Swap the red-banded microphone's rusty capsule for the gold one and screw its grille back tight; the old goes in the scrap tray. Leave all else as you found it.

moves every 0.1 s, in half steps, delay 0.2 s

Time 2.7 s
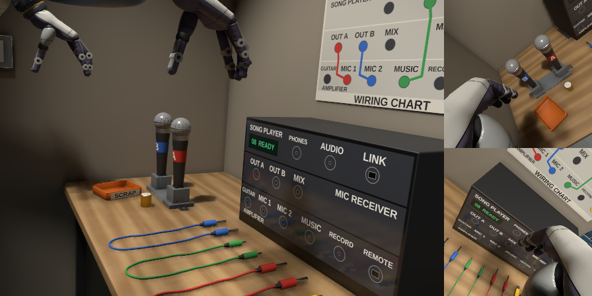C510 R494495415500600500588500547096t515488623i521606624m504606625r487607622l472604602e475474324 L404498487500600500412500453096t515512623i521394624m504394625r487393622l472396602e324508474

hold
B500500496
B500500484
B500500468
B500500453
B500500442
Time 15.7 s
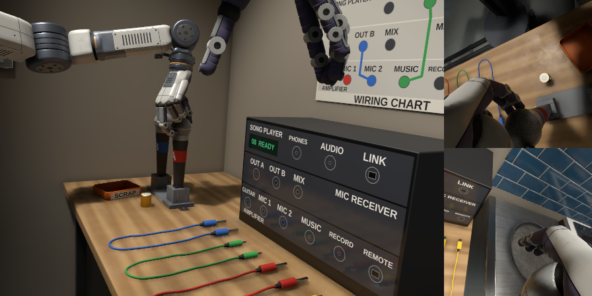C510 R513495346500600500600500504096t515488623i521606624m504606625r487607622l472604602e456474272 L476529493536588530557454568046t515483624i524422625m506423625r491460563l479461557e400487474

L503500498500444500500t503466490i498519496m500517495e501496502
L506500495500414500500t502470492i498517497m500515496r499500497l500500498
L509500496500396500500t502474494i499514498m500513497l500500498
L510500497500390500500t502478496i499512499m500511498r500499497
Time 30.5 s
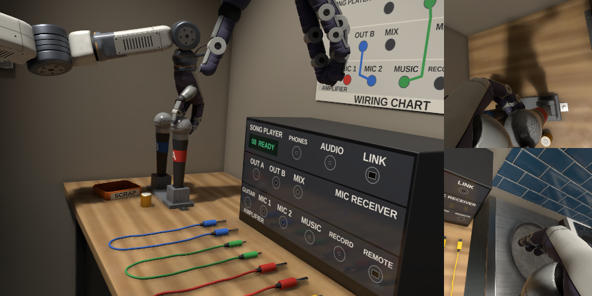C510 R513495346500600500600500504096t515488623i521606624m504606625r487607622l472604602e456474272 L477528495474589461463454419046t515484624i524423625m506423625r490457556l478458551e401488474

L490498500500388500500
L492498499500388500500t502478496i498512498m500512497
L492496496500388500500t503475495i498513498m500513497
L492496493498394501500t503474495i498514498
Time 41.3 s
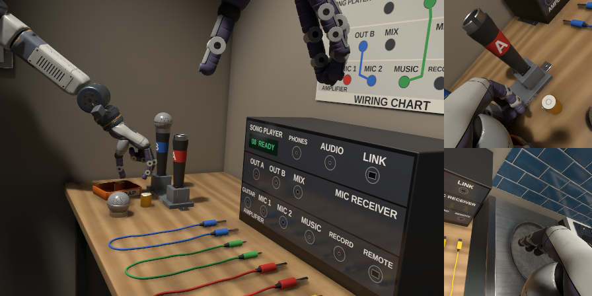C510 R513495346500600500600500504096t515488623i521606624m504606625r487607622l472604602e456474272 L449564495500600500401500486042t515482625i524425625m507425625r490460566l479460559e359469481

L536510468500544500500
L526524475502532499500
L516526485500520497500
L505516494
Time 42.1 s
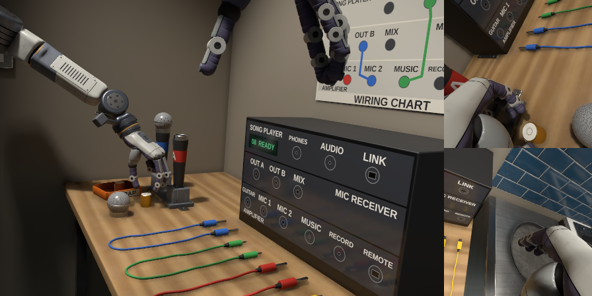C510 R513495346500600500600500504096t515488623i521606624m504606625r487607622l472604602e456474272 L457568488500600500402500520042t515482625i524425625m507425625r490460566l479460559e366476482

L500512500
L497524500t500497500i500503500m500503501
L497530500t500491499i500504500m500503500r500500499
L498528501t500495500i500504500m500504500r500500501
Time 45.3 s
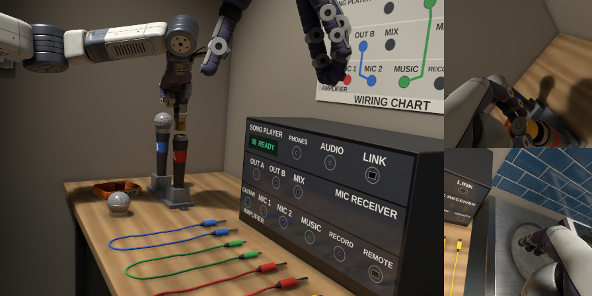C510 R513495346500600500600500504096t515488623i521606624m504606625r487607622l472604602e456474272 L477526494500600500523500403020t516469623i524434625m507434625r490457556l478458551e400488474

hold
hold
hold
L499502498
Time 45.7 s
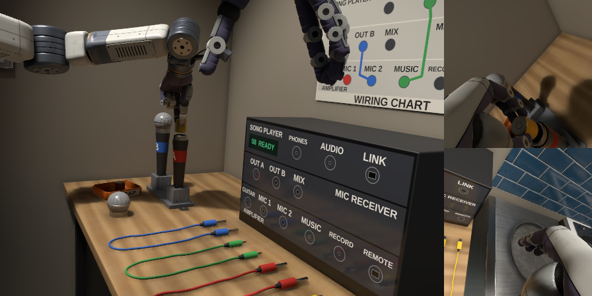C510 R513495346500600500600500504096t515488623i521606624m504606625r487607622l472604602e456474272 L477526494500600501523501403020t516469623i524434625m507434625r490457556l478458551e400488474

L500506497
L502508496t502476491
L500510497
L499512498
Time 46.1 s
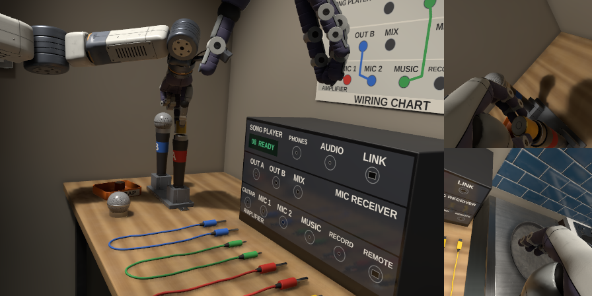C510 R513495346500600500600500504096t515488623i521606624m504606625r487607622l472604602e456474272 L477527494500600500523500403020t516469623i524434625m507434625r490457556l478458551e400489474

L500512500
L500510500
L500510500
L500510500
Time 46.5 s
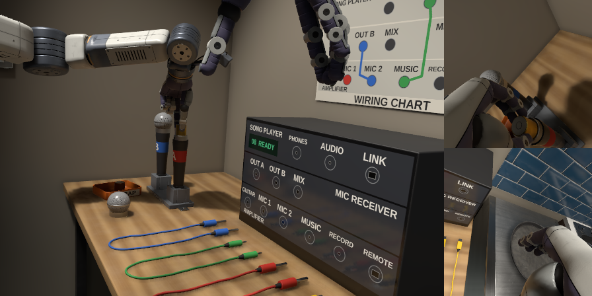C510 R513495346500600500600500504096t515488623i521606624m504606625r487607622l472604602e456474272 L477529494500600500523500403020t516469623i524434625m507434625r490457556l478458551e400489474

L500510500
L500508500
L500500500
hold
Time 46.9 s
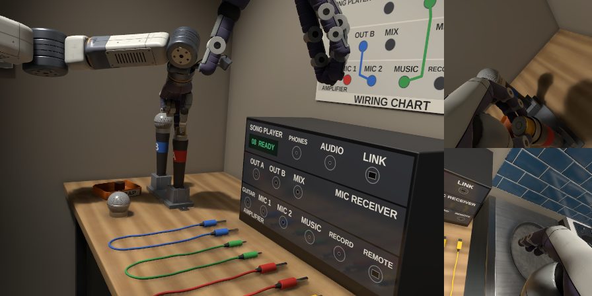C510 R513495346500600500600500504096t515488623i521606624m504606625r487607622l472604602e456474272 L477531494500600501523501403020t516469623i524434625m507434625r490457556l478458551e400490474

hold
hold
hold
hold
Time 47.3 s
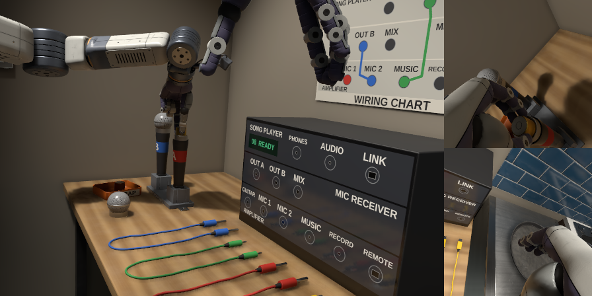C510 R513495346500600500600500504096t515488623i521606624m504606625r487607622l472604602e456474272 L477530494500600501523501403020t516469624i524434625m507434625r490457556l478458551e400490474

Lt501485495i499508498m499508497
Lt500497500i500501500m500501500
Lt500502500i500498500m500498500
Lt500503500i500496500m501496500
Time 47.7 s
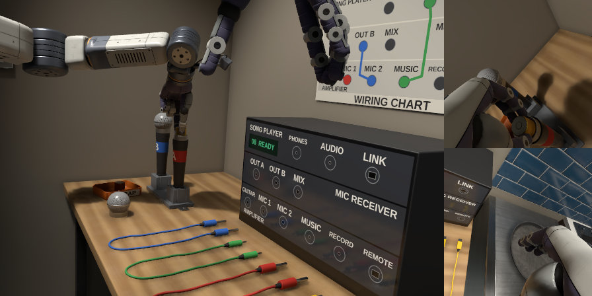C510 R513495346500600500600500504096t515488623i521606624m504606625r487607622l472604602e456474272 L477530494500600501523501403021t516470624i524434625m506434625r490457556l478458551e400490474

Lt500506500i500494500m500494500r500501501l500501501
Lt500507500i500494500m500495500r500503503l500500503
Lt500505500i500498500m500498500r500500505l501502505
Lr500501504l500501503
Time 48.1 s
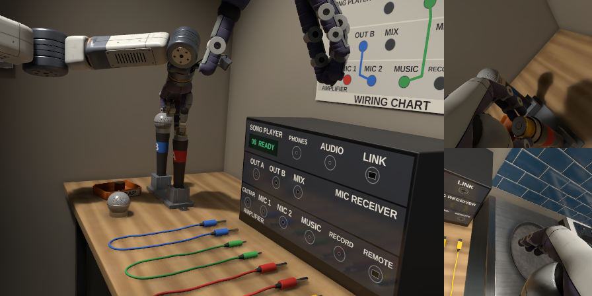C510 R513495346500600500600500504096t515488623i521606624m504606625r487607622l472604602e456474272 L477531494500600500523500403031t515475624i524429625m507429625r490458556l478459551e400490474

L498490501t500510500i500492500m500491500r500500506l501502505
L496468501497498500500i500491500r500501505
L480466500492494499500t500509500i500492500m499492500r500500504
L447504499483484498500t500508500i500492500m500492500r500500502l500500502
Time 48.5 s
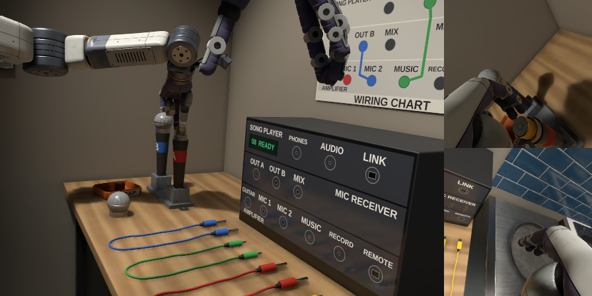C510 R513495346500600500600500504096t515488623i521606624m504606625r487607622l472604602e456474272 L477529494500600500523500403044t515482624i524424625m507423625r490460563l478461557e400490474

L419544498478478497500l500500501
L408562494472474496500m500496500
L409568485470472493500
L417570472471472492500
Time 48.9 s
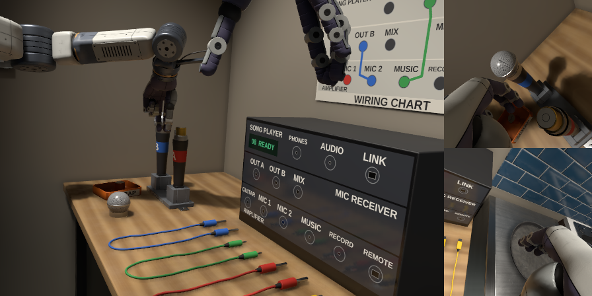C510 R513495346500600500600500504096t515488623i521606624m504606625r487607622l472604602e456474272 L464532493503599487535487407063t515492624i524414625m507414625r490460566l479461560e391488477

L422572459471474492500
L429572445472474489500
L441568444474476489500
L462558459482484493500
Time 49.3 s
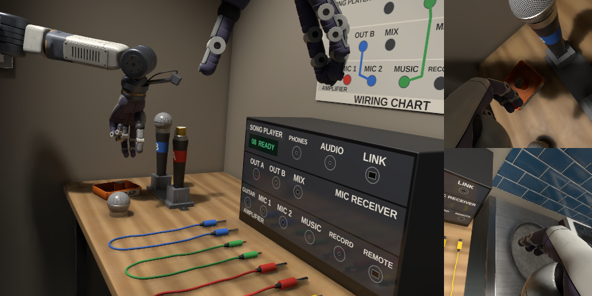C510 R513495346500600500600500504096t515488623i521606624m504606625r487607622l472604602e456474272 L447548485514594468551465421064t515492624i524414625m506414625r490460566l479461560e373480481

L478546477489492496500
L493524490
hold
L500500500500500500500
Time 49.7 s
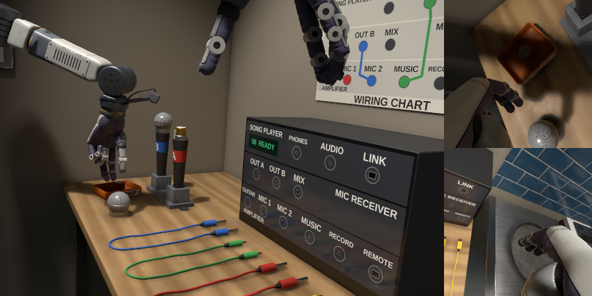C510 R513495346500600500600500504096t515488623i521606624m504606625r487607622l472604602e456474272 L440559477523589460556454431064t515492624i524414625m506414625r490460566l479461560e366474482

hold
L502506499
L507522490
L511538482t500496500i499502500m500501500
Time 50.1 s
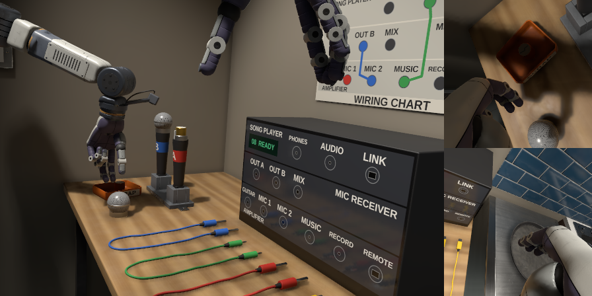C510 R513495346500600500600500504096t515488623i521606624m504606625r487607622l472604602e456474272 L440559476523589460556454431064t515492624i524414625m506414625r490460566l479461560e366474482

L513544478t500486499i499507500m500506499r500500499l500500499
L513546480t500496500i500502500m500501500r500500501l501500500
L511542482t500485499i500508500m500508499r500500499l500500499
L508534484t500497501i500505500m500504501r500500501l500500501
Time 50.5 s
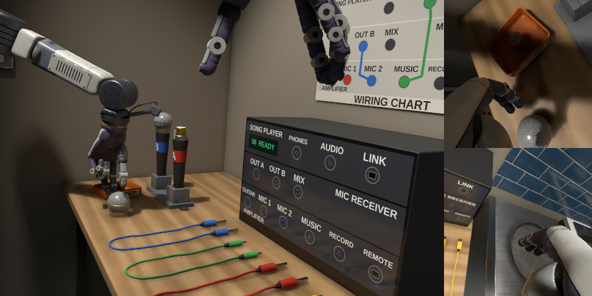C510 R513495346500600500600500504096t515488623i521606624m504606625r487607622l472604602e456474272 L442567473523589460556454431052t515485624i523418625m506417625r490460565l478461559e369479481

L504520489
L499512496t500499500i500501500
Lt501483497i499508500m500507499r500500498l501500498
L500504500t502468492i499514498m500513496r500500497
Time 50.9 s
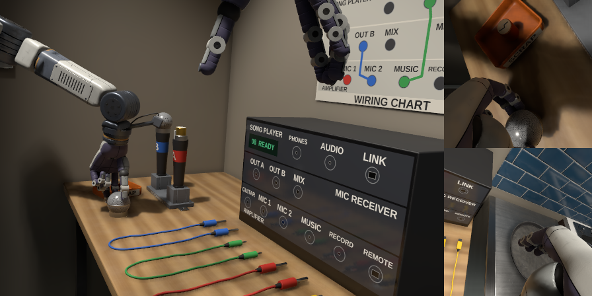C510 R513495346500600500600500504096t515488623i521606624m504606625r487607622l472604602e456474272 L444573470523589460556454431049t515485625i524421625m506420625r490460566l478461560e372484481

Lt503461488i499518497m499516495l501500497
Lt503463489i499517497r500500497l501500497
L501492502t502465490r500500497
L504466505500498500500t502468491i498515497m500514496r500500497l500500497
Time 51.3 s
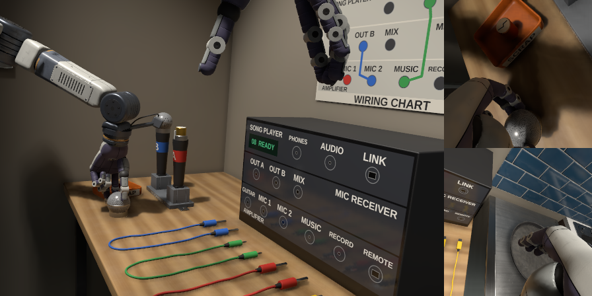C510 R513495346500600500600500504096t515488623i521606624m504606625r487607622l472604602e456474272 L444573470523589460556454431045t515483624i524423625m506422625r490460563l479461557e373484481

L514434509500492500500t502472493i498514498m500512497r500500497
L528410521500484500500t502477495i498511498m501510498l500500498
L541398532500478500500t502480496i499510498m500508498r500499497l500499498
L546396535500476500500t501482497i499509499
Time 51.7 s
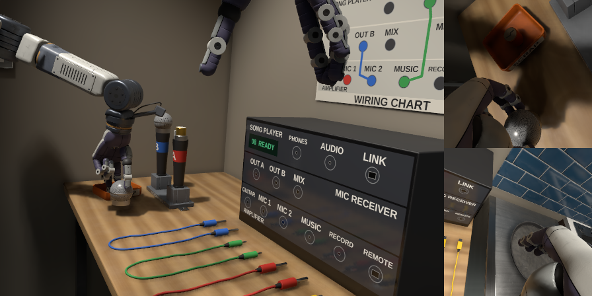C510 R513495346500600500600500504096t515488623i521606624m504606625r487607622l472604602e456474272 L446563472525589461559454434046t515482624i524422626m506422625r490460560l479461554e372482481

L549396536500476500500t501483497m500508498l500499498
L549394536500474500500t502480496m500509498r499499499l500499499e544510495
L549392536500474500500t502477495i499511498m500510498
L550394537500474500500t502475494i499512498m500511497r500499499l500499499
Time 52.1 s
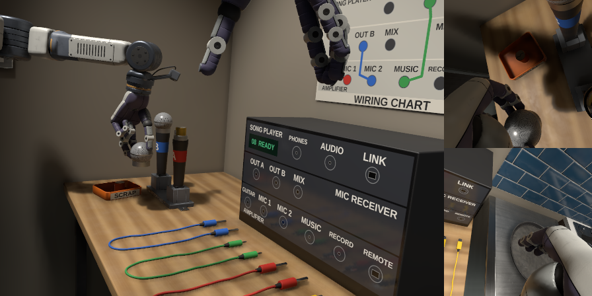C510 R513495346500600500600500504096t515488623i521606624m504606625r487607622l472604602e456474272 L456540480532589466570454446046t515483624i524422626m506421625r490459557l479460552e376483481

L552408536500474500500t502474494i499513498r500499499l500499499e572500483
L556434538500476500500m500512497e571480482
L556456541500476500500r500499499e566464481
L545490534502482499500e548474484
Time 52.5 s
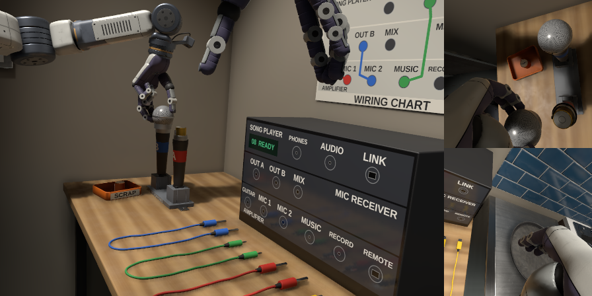C510 R513495346500600500600500504096t515488623i521606624m504606625r487607622l472604602e456474272 L467519488538588472580454461046t515483624i524422625m506421625r490458556l478458551e389484478

L530522523502488499500t502475494e530500487
L514530512e515510494
L505514506502498499500
L501502502
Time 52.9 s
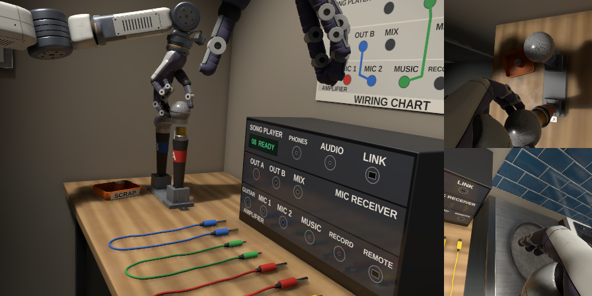C510 R513495346500600500600500504096t515488623i521606624m504606625r487607622l472604602e456474272 L476519494540589477584454470046t515483624i524422625m506421625r490457556l478458551e400480475

hold
hold
hold
Lt502476494i499512498m500511497
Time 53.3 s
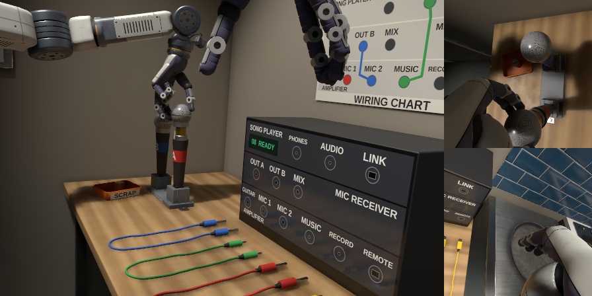C510 R513495346500600500600500504096t515488623i521606624m504606625r487607622l472604602e456474272 L476520495541589478584454470046t515482624i524422625m506421625r490457556l478458551e401480474

L499504498
L499508498
L497510500
L498510501
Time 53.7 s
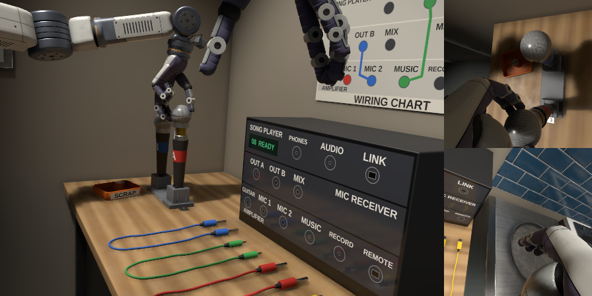C510 R513495346500600500600500504096t515488623i521606624m504606625r487607622l472604602e456474272 L476520495541589478584454470046t515482624i524422625m507421625r490457556l478458551e401480475

L500512500
L500512500
L500512500t503477495i498512498
L500510500
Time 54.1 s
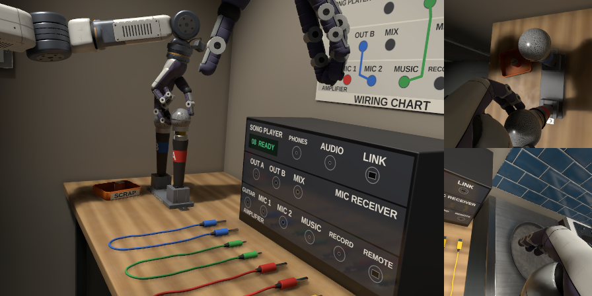C510 R513495346500600500600500504096t515488623i521606624m504606625r487607622l472604602e456474272 L476523495541589478584454470046t515482624i524422625m507421625r490457556l478458551e400481475

L500510500
L500510500
L500512500
L500512500
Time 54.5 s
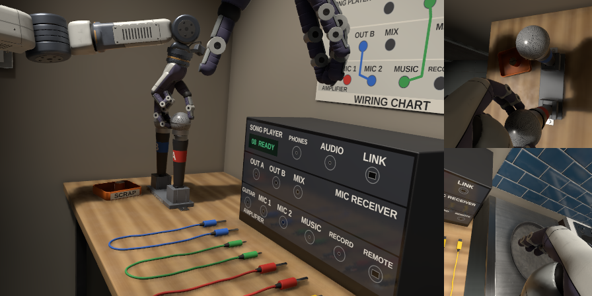C510 R513495346500600500600500504096t515488623i521606624m504606625r487607622l472604602e456474272 L476526495541589478584454470046t516483624i524422625m507422625r490457556l478458551e400482475

L500512500
L500510500
L500510500
L500500500
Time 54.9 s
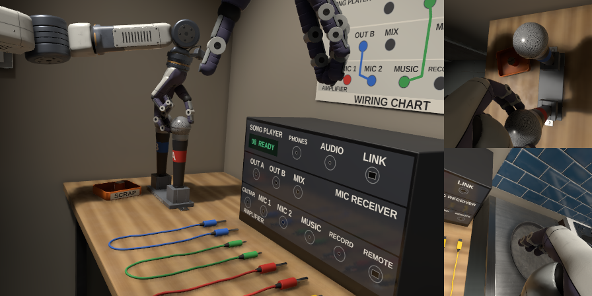C510 R513495346500600500600500504096t515488623i521606624m504606625r487607622l472604602e456474272 L476528495541589478584454470046t516483624i524422625m507422625r490457556l478458551e400483475

L500498500
Lt501475494
hold
hold
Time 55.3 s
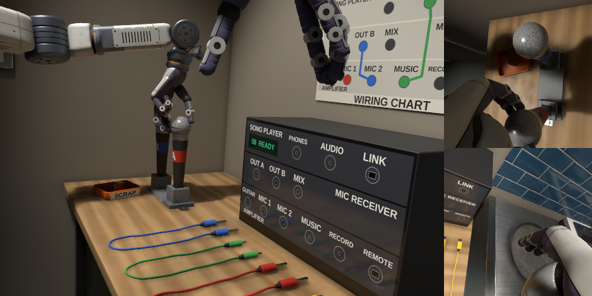C510 R513495346500600500600500504096t515488623i521606624m504606625r487607622l472604602e456474272 L476528495541589478584454470046t516483624i524422625m507422625r490457556l478458551e400483475

hold
hold
L502500503500536500500
L504500505500572500500
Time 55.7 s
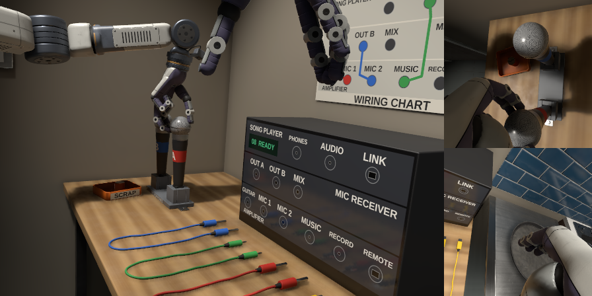C510 R513495346500600500600500504096t515488623i521606624m504606625r487607622l472604602e456474272 L476528495541589478584454470046t515483624i524422625m507422625r490457556l478458551e400483475

L506500505500596500500
L511502504500610500500
L512502503500614500500
L510502500500614500500e498494501
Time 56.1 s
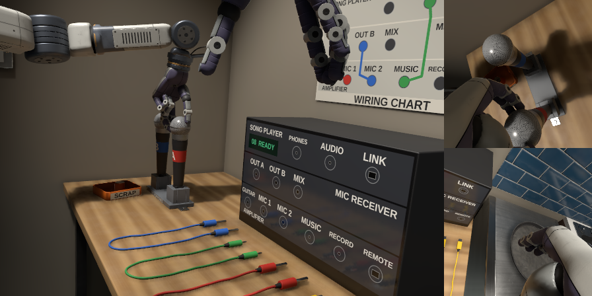C510 R513495346500600500600500504096t515488623i521606624m504606625r487607622l472604602e456474272 L477528495518588457547454425046t515483624i524422625m506422625r490457556l478458551e400482475

L510502497500614500500e498494501
L509502496502616499500e495492504
L508502494502616499500
L505500494500616500500
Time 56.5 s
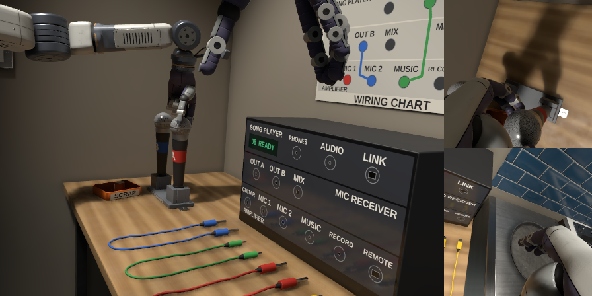C510 R513495346500600500600500504096t515488623i521606624m504606625r487607622l472604602e456474272 L477528495480589458475454415046t515483624i524422625m506422625r490457556l478458551e400481475

L507502492500616500500
L504502492500616500500
L500500490500614500500
L498500491500616500500
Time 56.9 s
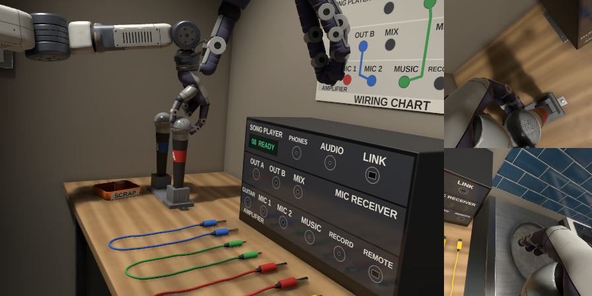C510 R513495346500600500600500504096t515488623i521606624m504606625r487607622l472604602e456474272 L478528494455588488419454464046t515483624i524422625m506422625r490457556l478458551e400482475

L497500492500616500500
L494500492500614500500e501496502
L494500492500616500500e498492501
L491500494500616500500
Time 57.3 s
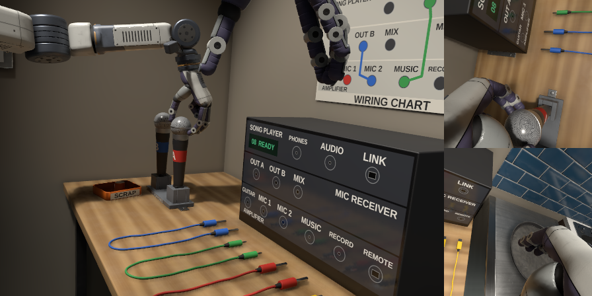C510 R513495346500600500600500504096t515488623i521606624m504606625r487607622l472604602e456474272 L477528494462588527420454538046t515483624i524422625m506422625r490457556l478458551e400482475

L490500497498616501500
L492500499498616501500
L492500499500616500500
L490500503500616500500
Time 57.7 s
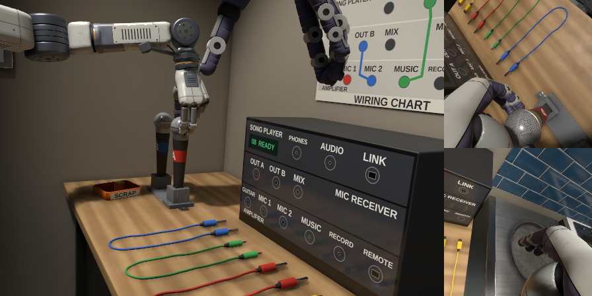C510 R513495346500600500600500504096t515488623i521606624m504606625r487607622l472604602e456474272 L477528493490589545468454583046t515483624i524422625m506422625r490457556l478458551e399482475

L491500504500614500500
L494500505500608500500t501481496i499509499m500508498
L495500504500580500500t500494500i500503500m500503500
L498500504500546500500t500501500i500499500m500499500e501490502
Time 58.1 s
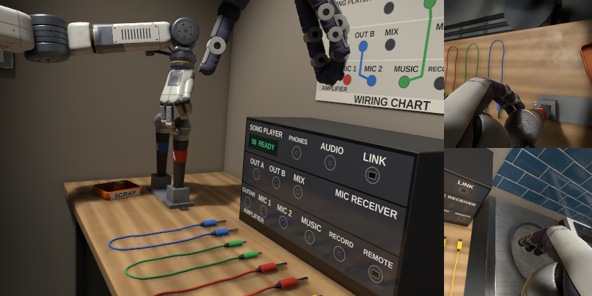C510 R513495346500600500600500504096t515488623i521606624m504606625r487607622l472604602e456474272 L476528494532588534549454574046t515483624i524422625m506422625r490457556l478458551e399482475

L501500502501520502500t500503500i500497500m500497500
Lt500503500i500495500m500496500
L502502499i500497500m500497500
Lt500502500m500499500
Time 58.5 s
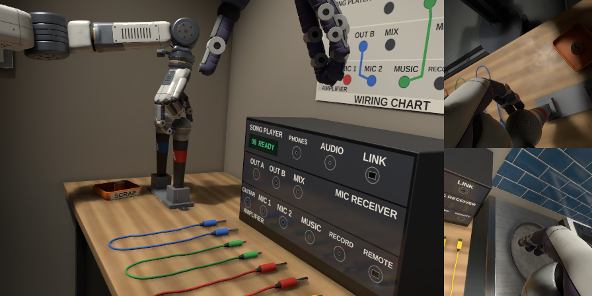C510 R513495346500600500600500504096t515488623i521606624m504606625r487607622l472604602e456474272 L476528494538588527564454562051t516485624i524420625m506419625r490457556l478458551e399481475

Lt500502500i500501500m500501500r500502503l500501501
Lr500502506l501502505
L502500499500474500500r500501504l500501504
L505500496500430500500r499499505l501501506
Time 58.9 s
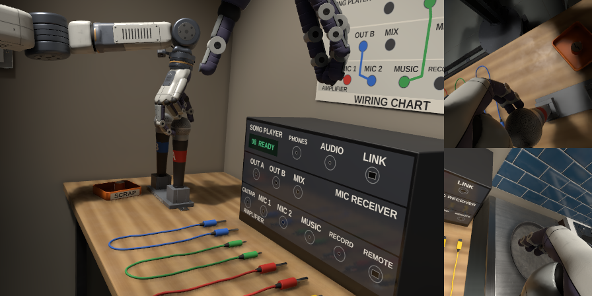C510 R513495346500600500600500504096t515488623i521606624m504606625r487607622l472604602e456474272 L476528494538589527564454562055t516488624i524418625m506418625r490459557l478459551e400481475

L508502494499400498500r500501505
L508502494499390498500r500501505l501501504
L508502497500388500500l500500502
L510500500500388500500l500500501
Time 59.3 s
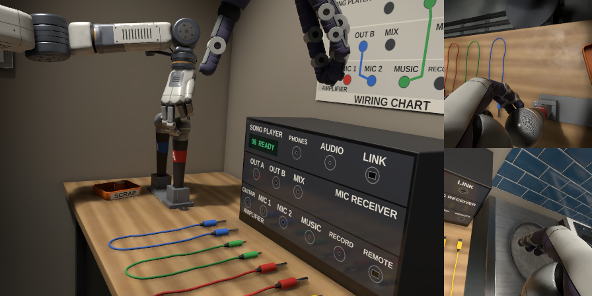C510 R513495346500600500600500504096t515488623i521606624m504606625r487607622l472604602e456474272 L477528493519589542522454586055t515488624i524418625m506418625r490460564l479461558e400482475

L508500501500390500500e498496501
L508500504500388500500
L509500506500388500500
L508500507502388499500
